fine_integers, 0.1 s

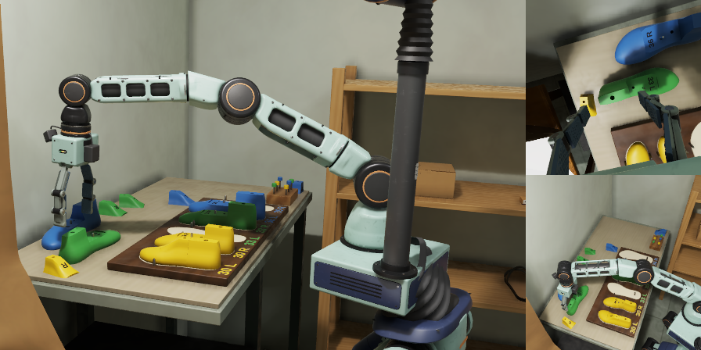R 587 402 123, 7 2 -100, 34 -94 0, 96. Base. Camera -472 1195 507, 55 -81 -22, -82 -57 3
58722,40205,12285,-30850,-5419,-1065,9619,0,0,0

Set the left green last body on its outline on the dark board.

58798,40269,11485,-30841,-5412,-1081,9615,3,-12,0
